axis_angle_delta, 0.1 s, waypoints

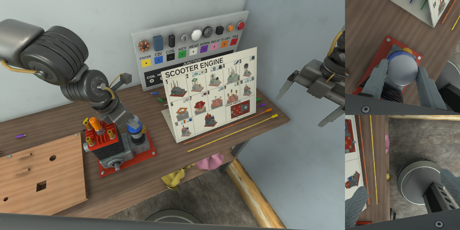R 428 -341 266, 0 0 -100, -76 -65 0, 110. L 432 157 169, 23 -25 -94, -73 -69 0, 42. Base. Camera 125 3 607, 61 3 -79, 5 -100 0

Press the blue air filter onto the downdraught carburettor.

right position: 0.0 -0.1 0.0; rotation: -0.23 -0.97 0.02 0.2
left position: 0.2 -0.2 -1.2; rotation: 0.60 0.22 -0.77 0.9; gripper: 3.1
